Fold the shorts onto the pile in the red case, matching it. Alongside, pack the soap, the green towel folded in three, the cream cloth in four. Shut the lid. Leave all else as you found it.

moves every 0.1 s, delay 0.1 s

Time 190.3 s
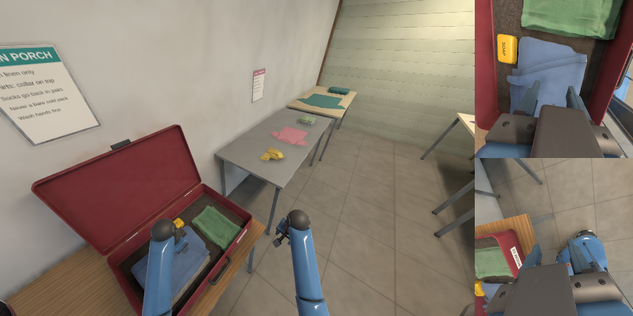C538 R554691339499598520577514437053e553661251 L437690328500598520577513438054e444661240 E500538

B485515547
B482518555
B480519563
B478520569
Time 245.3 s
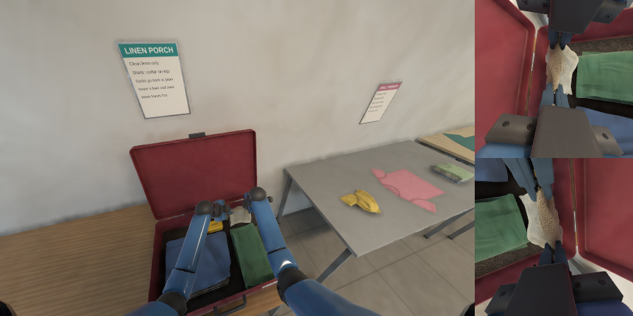C538 R513693384487590540472457586008e542649284 L490693377543577548520543412008e452656270 E500538

R493513524505501502500 L492513525505500501500
R493512521505500502500 L492512522504500501500
R494510517 L494510517503500501500
R496508513502500501500 L496508512503500501500
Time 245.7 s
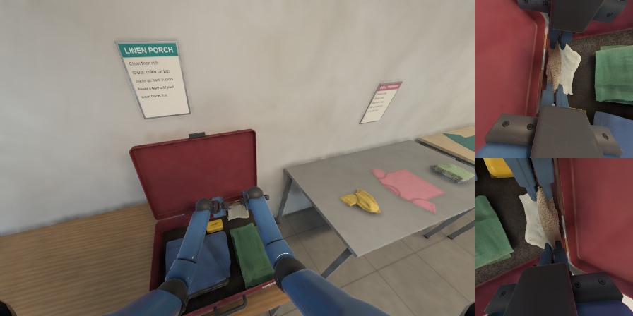C538 R510698394485588545473452584008e540645290 L487698386542574552520548415008e452653276 E500538

R498504507 L498505506
hold
R500500499501500500500
R500501499
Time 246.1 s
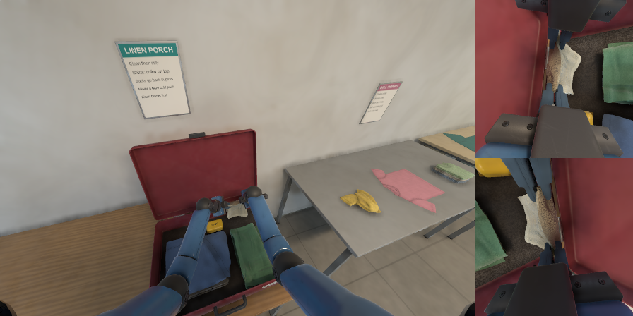C538 R509699395484587546473451583008e540644291 L486700388542574553520550415008e452652278 E500538

hold
hold
hold
R499500500
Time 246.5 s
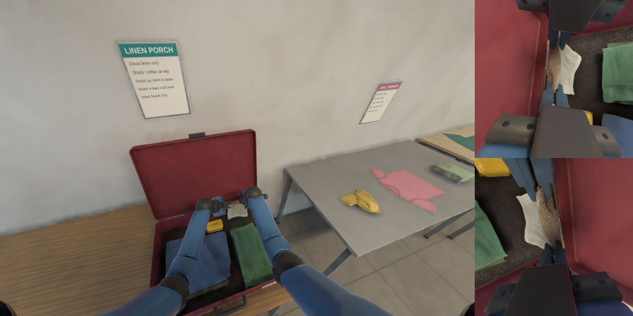C538 R509699395484587546473451583008e540644291 L486700388542574553520550415008e452653277 E500538

R499500500
hold
hold
hold
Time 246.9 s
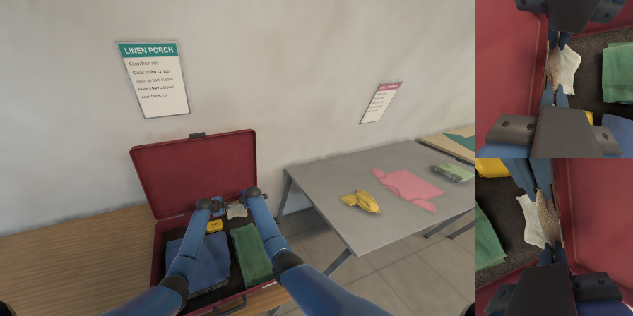C538 R509699396484587546473451583008e540644292 L486700388542574553520550415008e452653278 E500538

R501502496504501501500 L501502495504500501500
R503503491507501502500 L503502490507500502500
R505504486509500503500 L504503486508500503500
R506504483510500503500 L505504483509500503500
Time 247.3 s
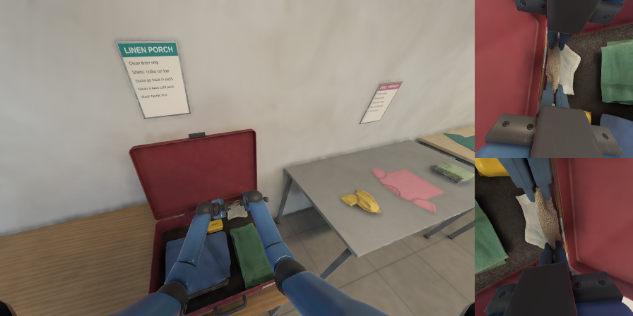C538 R510700392483583553475444579008e542649284 L487700384539571558518556419008e452655271 E500538

R506507480510500503500 L506507480510500503500
R506510479510500503500 L507510479510500503500
R507513479509500503500 L507512479509500503500
R507514479508500503500 L506513479508500502500
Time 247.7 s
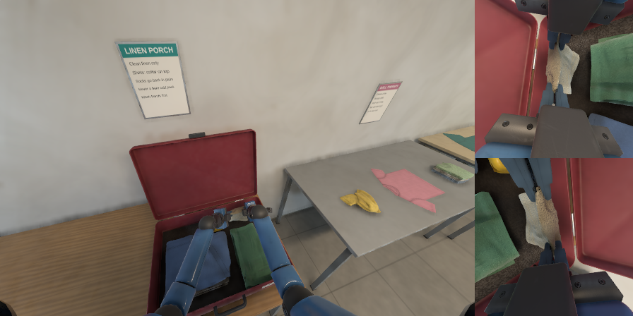C538 R513704383479574564477433570008e546656269 L490704376536564568516568428008e451659258 E500538

R506514480504500501500 L506514480
R506514482500500500500 L506514482500501500500
R504512486 L504513486
R503511489499500499500 L503511489499500500500
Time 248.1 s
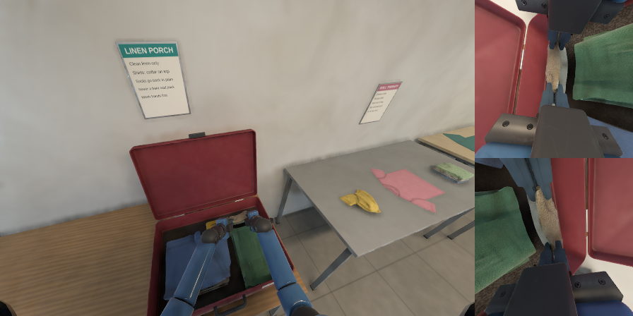C538 R515710376478572566478431569008e549659260 L492710368536563569515569430008e450660251 E500538

R502507495499500499500 L502507494
R501503498 L501503498
L500501499500500500500
hold
R500501499 L500501499
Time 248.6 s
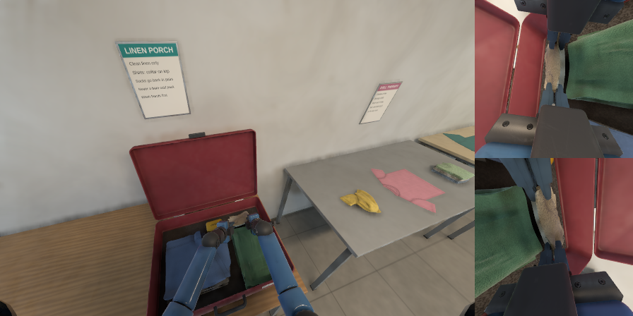C538 R516711374479573565477432570008e549659259 L493711366536563569515569429008e450661250 E500538

R502502495499500500500 L502502496498500499500
R503504491497500499500 L503504491496500499500
R504507488494500499500 L504507488494500498500
R504509487493500498500 L505509487493500497500
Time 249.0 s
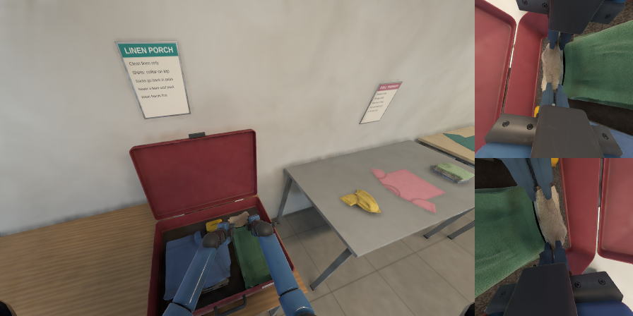C538 R517713370480577561477436573008e550659258 L494713363537566565517564425008e450661249 E500538

R504510489493500498500 L504510489493500497500
R502509492494500498500 L503509492493500498500
R501506496496500499500 L501506496
R500502499498500499500
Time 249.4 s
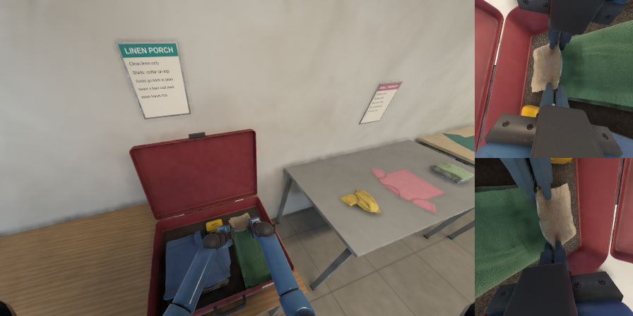C538 R518716367482582555475442578008e550659258 L495716359539570559519557420008e450661249 E500538

hold
R500500500499500500500
hold
hold
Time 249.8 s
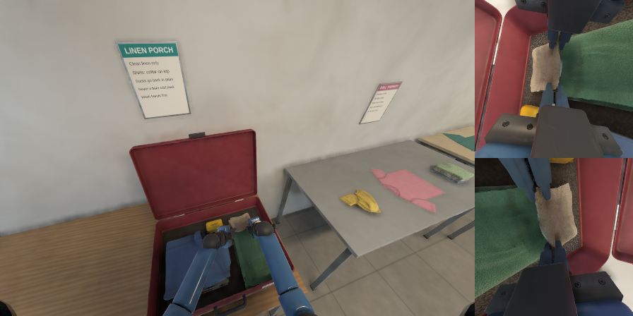C538 R518716367482582554475443578008e549659259 L495716359539570559519557420008e450661249 E500538

R499502502 L499501503499500500500
R499503505499500499500 L498502505498501500500
R498504507498500499500 L498503508498501499500
R497504509497500499500 L497504509497500499500
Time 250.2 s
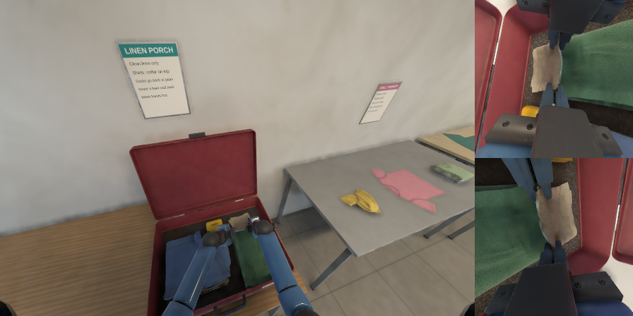C538 R518717369483583553475444579008e549659261 L495717362540571558518556419008e450660252 E500538

R496504511496500499500 L497505510496500499500
R497505511495500498500 L497505511495500499500
R497506510494500498500 L496505511494500499500
R497505508494500498500 L497505509494500498500
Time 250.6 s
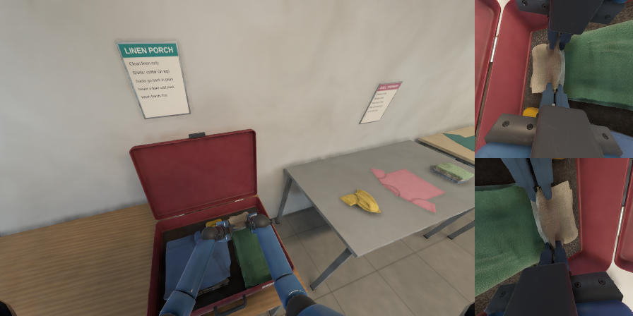C538 R516719374485587547473450583008e546656270 L493718366541574553519550416008e451659259 E500538

R498504507495500499500 L498505507495500498500
R499503505496500499500 L498504505496500499500
R499502502
hold
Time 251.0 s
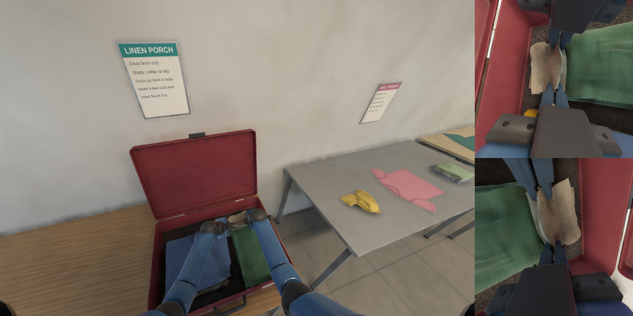C538 R515720376486589543473455585008e545654275 L492720368543576549520545413008e452658263 E500538

hold
hold
hold
hold
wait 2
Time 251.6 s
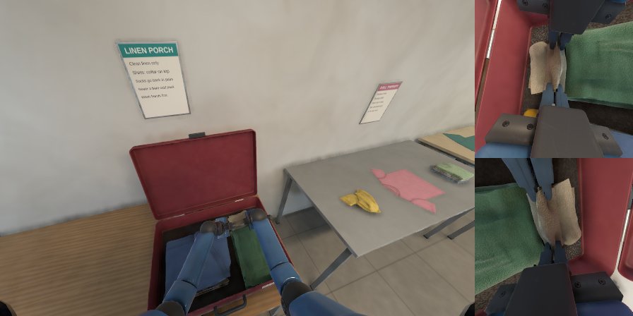C538 R515720376486589543473455585008e545654275 L492720368543576549520545413008e452658263 E500538

hold
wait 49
R501494499502500500500 L501494499502500501500
R502486498504500501500 L501486498505500501500
R502483497505500502500 L502483496506500501500
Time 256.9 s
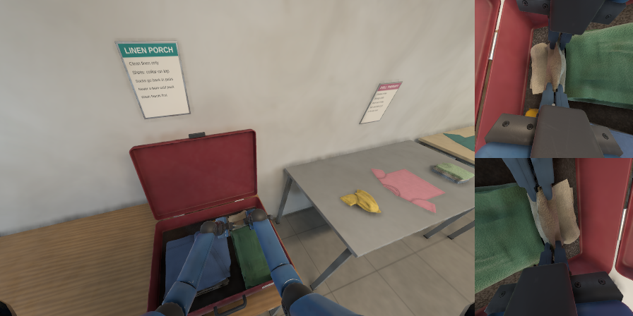C538 R516717375485588545473452584008e546655272 L493717368542575552520548415008e452659260 E500538

R502483497506500502500 L502483496506499502500
R501482497506500502500 L501483496506499502500
R501482496505500502500 L501482497505500502500
R501482496505500501500 L501482496505500501500
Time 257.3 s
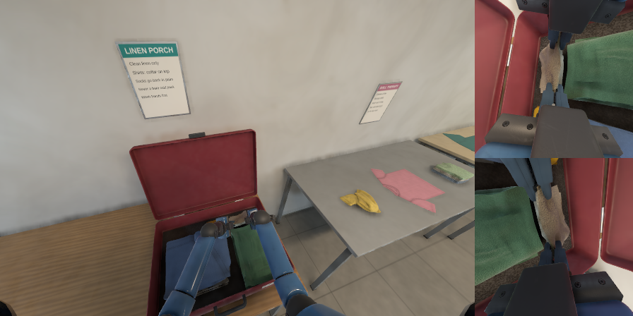C538 R516709374483583552475445579008e547657266 L493709367539571558519556419008e451660255 E500538

R501481496505500501500 L502481495505500501500
R502481494505500502500 L502482493505500502500
R503483491505500502500 L503483491505500502500
R504485487504500501500 L504484487505501501500
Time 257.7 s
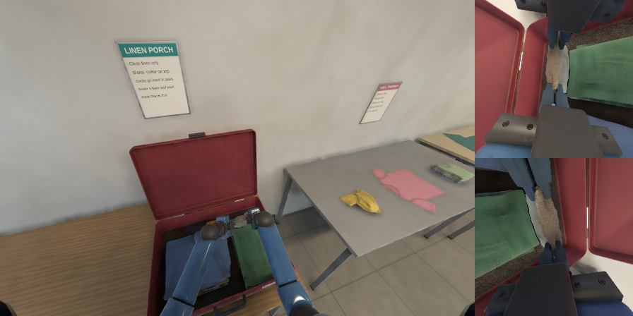C538 R517700371481579558476439576008e549659260 L494700363538568563517562423008e450661249 E500538

R505487484504500501500 L505487484504500501500
R506493481504500501500 L506493482503500501500
R506499480503500501500 L507499480503500501500
R506504480 L507504479
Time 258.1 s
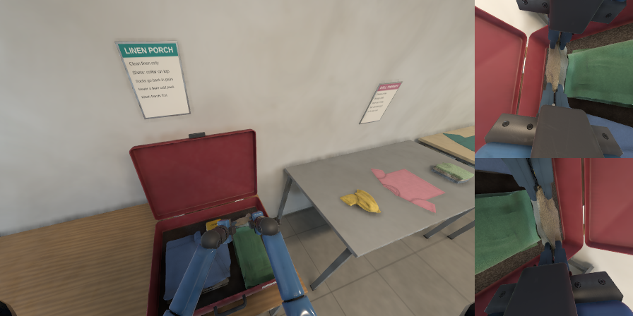C538 R520697363480576561477435573008e552661250 L497697356537565566516565426008e448661242 E500538

R507508479 L506508479502500500500
R506510480501500500500 L506510480
R506512482 L506512482
R505513484500500500500 L505514484499501500500
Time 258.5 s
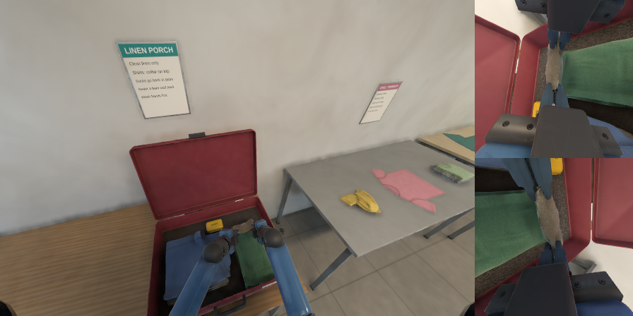C538 R523700355480576562477435572008e554661241 L500701347537564567517566427008e445661235 E500538

R505515485499500500500 L505516484498501500500
R505516486498500500500 L505516485498500499500
R504517486497500499500 L505516486498500499500
R504517486496500499500 L504516487496500499500
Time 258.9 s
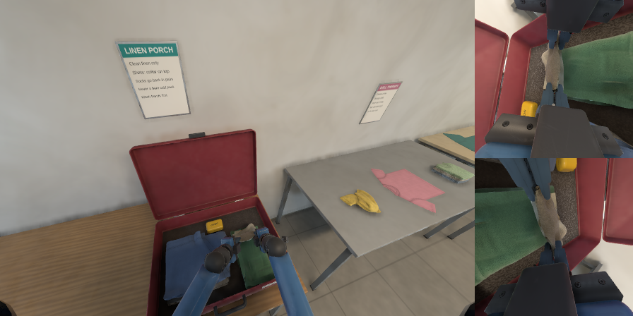C538 R525707348480578559476438574008e556661236 L502707340538566565517564425008e443661232 E500538

R504516487496500499500 L503516487495500498500
R504514488495500498500 L504515488494500498500
R504513489494500498500 L504513489494500498500
R504512489493500498500 L503511490494500498500
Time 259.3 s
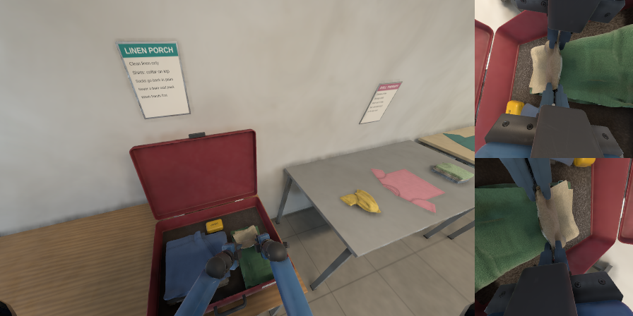C538 R527713343482583553475444579008e556661234 L504713335539570559519557420008e443661231 E500538

R503510490493500498500 L503510490494500498500
R502506494 L502506493495500499500
R501502498498500499500
hold
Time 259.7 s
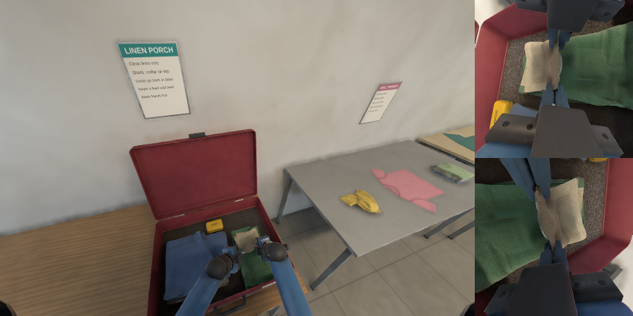C538 R528716340484586548474449582008e556661234 L504716332541573555520551417008e442661231 E500538

hold
R498498505501500500500 L498498506501500500500
R496495510503500501500 L497495511503501501500
R495494512503500501500 L496493513503501501500
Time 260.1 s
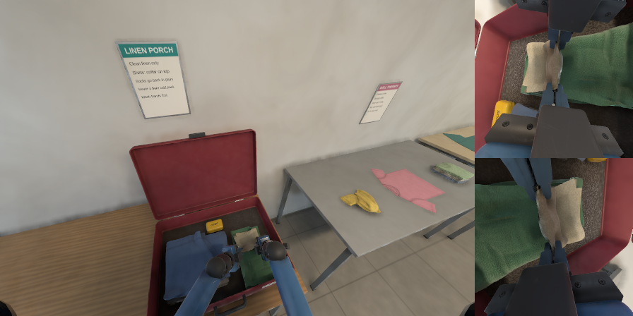C538 R527714342484585550474447581008e556661236 L504715335541572556519553418008e443661232 E500538

R495494513504500501500 L495493513504500501500
R495492514504500501500 L495492514504500501500
R495491515504500502500 L495491515504500502500
R495490516505500502500 L495490516505500502500
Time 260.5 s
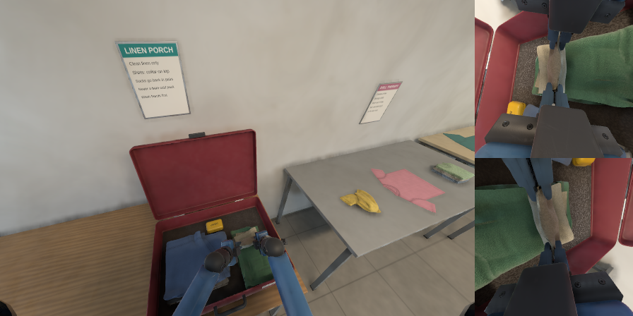C538 R524711348482582555475443578008e555661239 L502711341539570560518558421008e445661234 E500538

R495489517505500502500 L495489517505500502500
R494488518505500501500 L495488518505500501500
R494488518505500501500 L494488518505500501500
R494489518 L494489518
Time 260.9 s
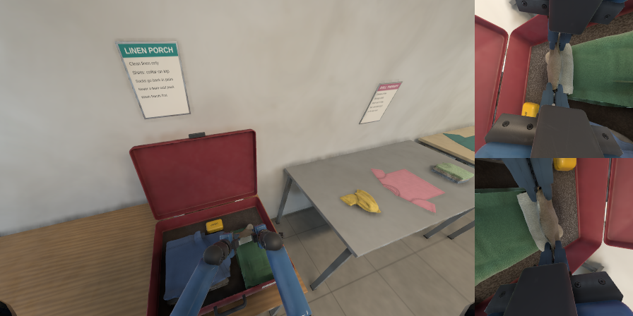C538 R522705356480577560476437574008e554661243 L499705349538566565517564425008e446661237 E500538

R494490517 L495490517
R495490516 L495491516
R496490514 L495491514
R496490512500500500500 L496490512500500500500
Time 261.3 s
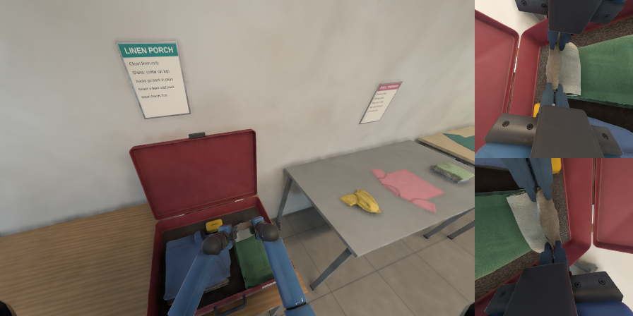C538 R520701363480577560476436573008e552661250 L497701356538566565516564425008e448661242 E500538

R496490510499500500500 L497490510499500500500
R497490508498500500500 L498490509498500500500
R498491507498500499500 L498490508498500499500
R499495504 L498495504
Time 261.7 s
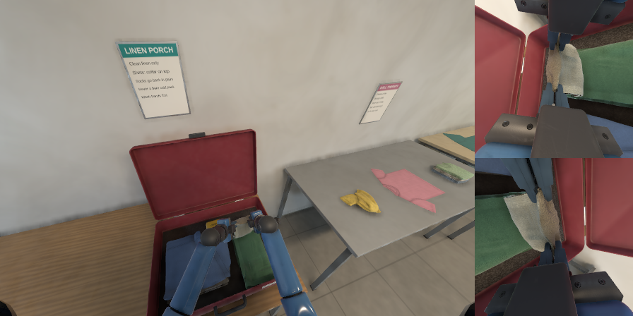C538 R518696367481579558476439575008e550660256 L495696360538567563517562423008e449661246 E500538

hold
hold
hold
hold
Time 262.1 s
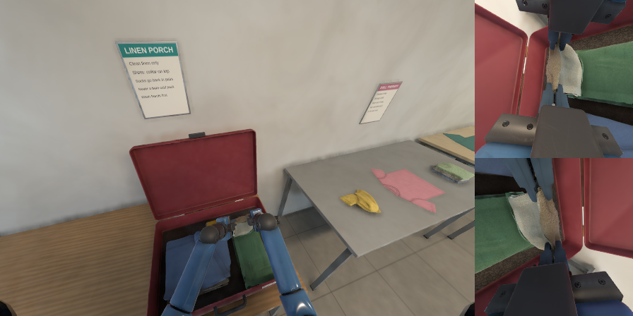C538 R518696367481579558475439575008e550660257 L495696360539567563517562423008e449661247 E500538

hold
hold
hold
hold
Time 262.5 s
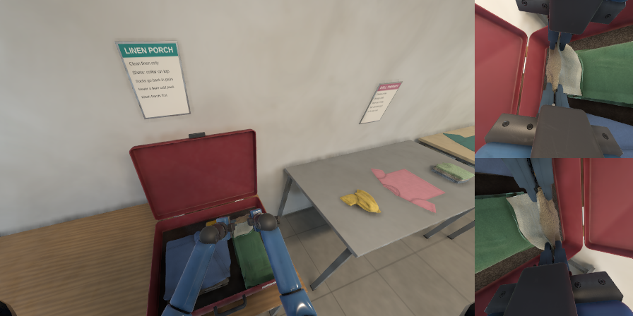C538 R518696367481579558476439575008e550660257 L495696360539567563517562423008e449661247 E500538

hold
hold
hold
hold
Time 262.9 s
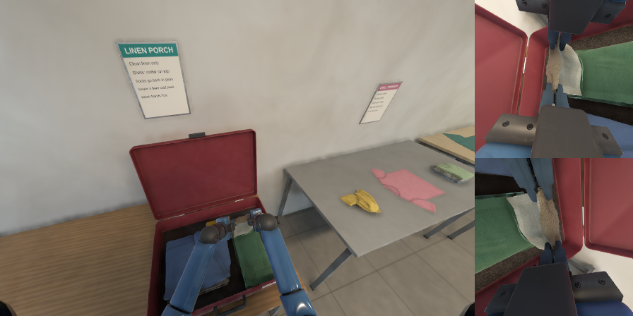C538 R518696367481579558476439575008e550660257 L495696360539567563517562423008e449661247 E500538

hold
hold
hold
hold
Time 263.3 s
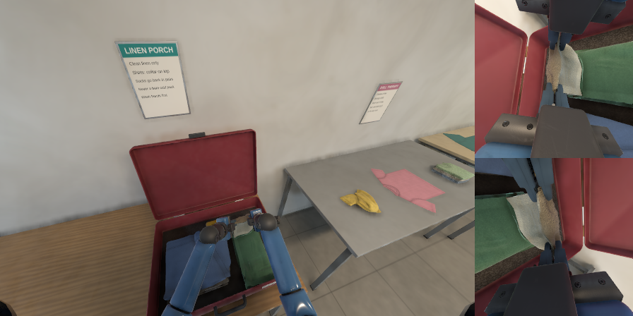C538 R518696367481579558475439575008e550660257 L495696360539567563517562423008e449661247 E500538

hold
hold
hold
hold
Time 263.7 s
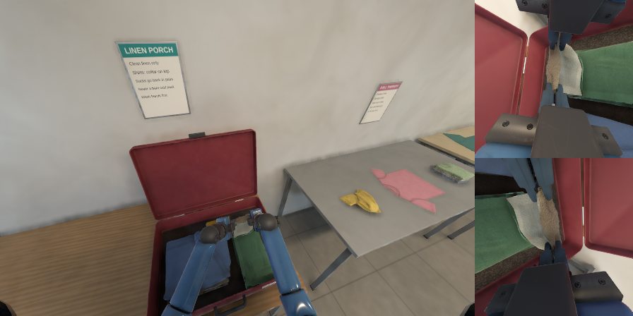C538 R518696367481579558476439575008e550660257 L495696360539567563517562423008e449661247 E500538

R499504506499500500500 L498504506499500500500
R497508512498500500500 L497508511498500500500
R496509515497500499500 L496509514497500499500
R495509516497500499500 L495509515497499499500
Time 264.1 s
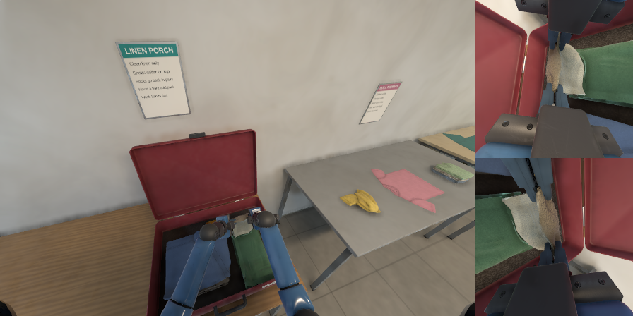C538 R517698372481581556475441577008e549658262 L494698364539569561518559422008e450660251 E500538

R495506517497500499500 L494507517497499500500
R494504518497500499500 L494504518497500499500
R494502519497500499500 L494503519496500499500
R493502521497500499500 L493502520496500499500
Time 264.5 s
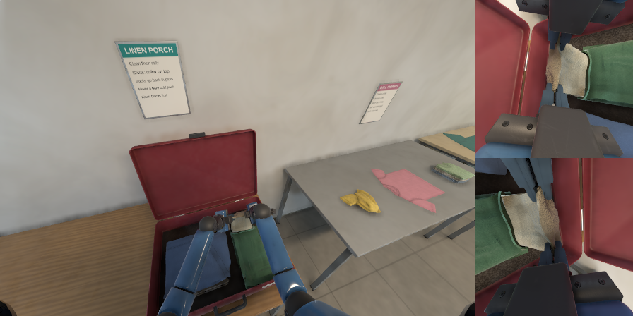C538 R514700380483584552474445580008e546655272 L492700372540571558519555419008e451659260 E500538

R493499523496500499500 L492499523496500499500
R493495522496500499500 L493496522497500499500
R495489516 L495489516498500500500
R498483508 L497483508
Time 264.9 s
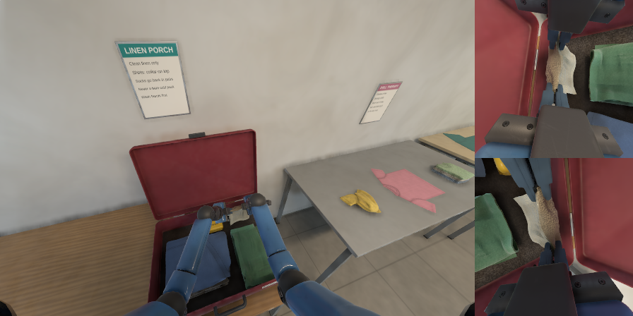C538 R512698388484586548474449582008e543649283 L489698380541573555519552417008e452656269 E500538

R501479498 L500478498
R503477491501500501500 L503478491501500500500
R504482488502500501500 L504482488502500501500
R504488487502500500500 L504487487502500501500
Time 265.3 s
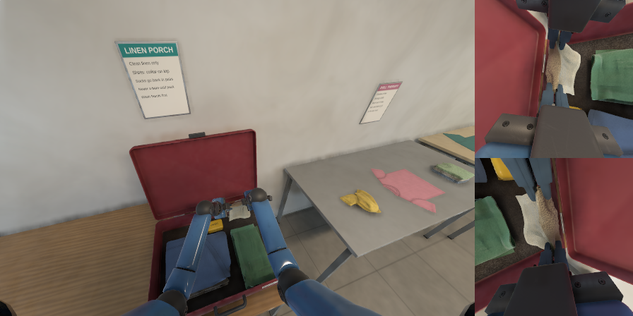C538 R512689386483585550474447581008e543651281 L489689379540573556519553417008e452656268 E500538

R504492487502500500500 L505492486502500501500
R504494485502500501500 L505494485503500500500
R505496483502500501500 L505496484
R505497483502500501500 L505497484502500501500
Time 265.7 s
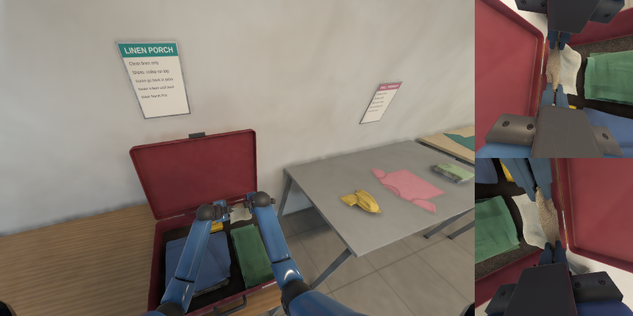C538 R514686380482583552474445579008e545654273 L491686372539571558519556419008e452659261 E500538

R504499490 L504499489
R501500497501500500500
hold
hold
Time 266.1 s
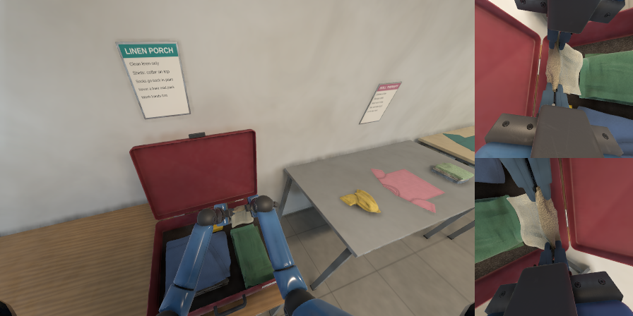C538 R515685377482582554475443578008e546656271 L492685370539571559518557420008e451659258 E500538

hold
hold
hold
hold
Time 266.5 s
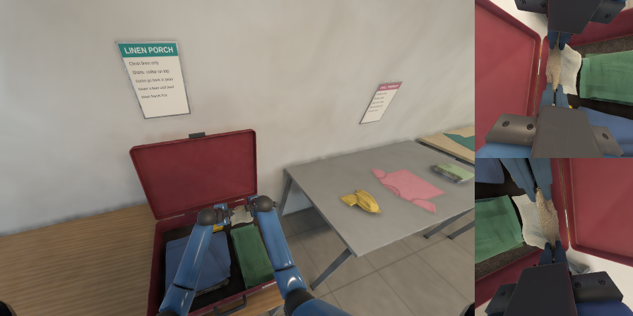C538 R515685377482582554475443578008e546656271 L492685370539571559518557420008e451659258 E500538

hold
hold
hold
hold
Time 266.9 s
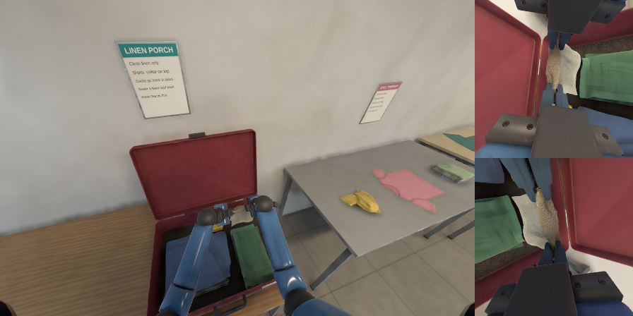C538 R515685377482582554475443578008e546656270 L492685369539571559518557420008e451659258 E500538

hold
hold
hold
hold
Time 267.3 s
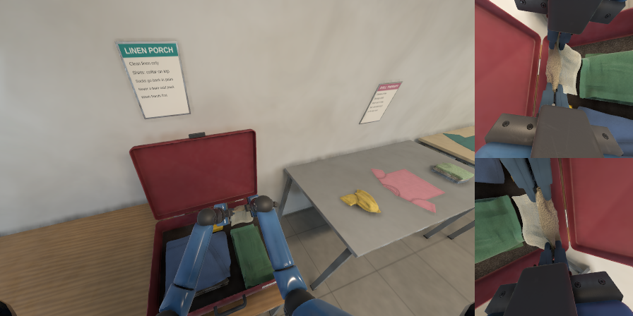C538 R515685377482582554475443578008e546656271 L492685370539571559518557420008e451659258 E500538

hold
hold
hold
hold
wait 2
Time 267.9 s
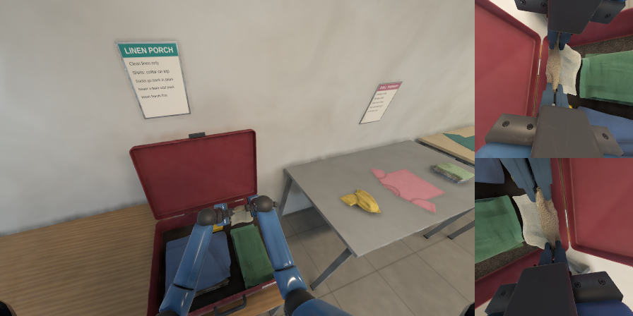C538 R515685377482582554475443578008e546656270 L492685369539571559518557420008e451659258 E500538

hold
R501502499 L500501499
R502505495501500500500 L501505495502500500500
R503509491503500501500 L502509491503501500500
R503511488504500501500 L503511489504501500500
R504511488504500501500 L503510488504500501500
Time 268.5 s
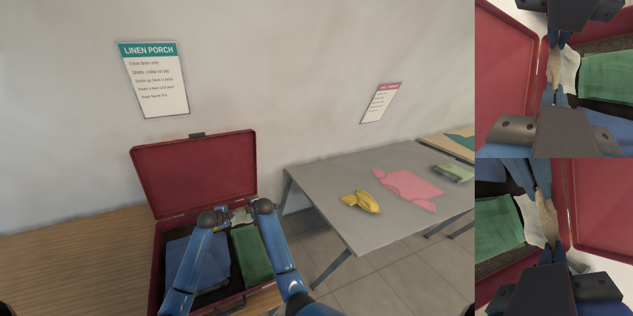C538 R516688374481581556475441577008e548657265 L493688367539569561518559421008e451660253 E500538

R504510488504500501500 L504510487504500501500
R504511487504500501500 L504510487504500501500
R504511486504500501500 L504511486504500501500
R505509485504500501500 L505509485504500501500
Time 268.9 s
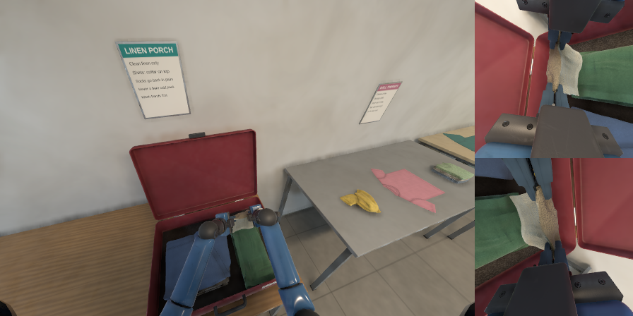C538 R518692369480578560476437574008e550660256 L495692362538566565517564425008e449661246 E500538

R505507483503500501500 L505507483503500501500
R506505481503500501500 L505505481503500501500
R506504480503500501500 L506504481503500501500
R506504480 L506505480
